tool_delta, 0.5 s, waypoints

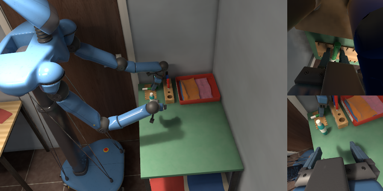R -46 1289 1219, 11 71 70, 99 0 -16, 94. L -80 1414 1547, -42 91 -1, 3 0 -100, 32. Base. Camera 2217, -8 69 72, 99 11 0

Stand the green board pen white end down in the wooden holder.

L500500500500500500492 B500500500
